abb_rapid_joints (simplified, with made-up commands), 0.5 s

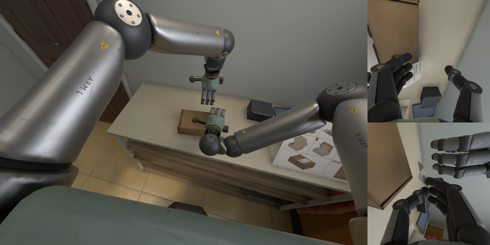R joints 92 17 -138 119 41 -102 95, 583 -74 959, 94 -15 -31, 31 -2 95, 0, tips 0 -9 145, 23 3 146, 0 7 146, -23 3 146. L joints 112 -6 -127 62 -59 24 -16, 681 -18 980, 23 0 -97, 97 3 23, 69, tips 0 44 145, 23 -43 146, 0 -43 147, -23 -43 146. Torso joints 725. Base. Head 10 52. Camera 130 12 1444, 60 11 -79, 17 -99 0
T_ROB_R: MoveAbsJ [92.1,16.9,-137.6,118.6,41.4,-101.6,94.9], v10, fine, tool0;
T_ROB_R: g_MoveTo 0.0;
T_ROB_R: Set_thumb [0.0,-8.6,144.8];
T_ROB_R: Set_index [23.0,2.6,146.1];
T_ROB_R: Set_middle [0.0,6.5,146.4];
T_ROB_R: Set_ring [-23.0,3.4,145.8];
T_ROB_L: MoveAbsJ [111.8,-5.7,-126.7,62.3,-59.0,24.2,-16.4], v10, fine, tool0;
T_ROB_L: g_MoveTo 69.2;
T_ROB_L: Set_thumb [0.0,44.2,145.2];
T_ROB_L: Set_index [23.0,-42.6,146.5];
T_ROB_L: Set_middle [0.0,-42.7,146.6];
T_ROB_L: Set_ring [-23.0,-42.6,146.4];
Set_torso [725.2];
Set_base [0.0,0.0,0.0];
Set_head [9.9,52.1];

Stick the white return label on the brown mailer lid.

T_ROB_R: MoveAbsJ [86.0,11.4,-128.7,115.6,30.7,-105.8,97.8], v150, fine, tool0;
T_ROB_R: Set_thumb [0.0,-6.3,144.1];
T_ROB_R: Set_index [23.0,2.1,145.9];
T_ROB_R: Set_middle [0.0,5.2,146.2];
T_ROB_R: Set_ring [-23.0,3.3,145.4];
T_ROB_L: MoveAbsJ [111.7,-5.8,-126.8,62.2,-59.0,24.2,-16.4], v10, fine, tool0;
T_ROB_L: g_MoveTo 69.8;
T_ROB_L: Set_thumb [0.0,45.2,145.1];
T_ROB_L: Set_middle [0.0,-42.6,146.6];
Set_torso [726.0];
Set_base [0.0,0.1,0.0];
Set_head [9.8,52.2];
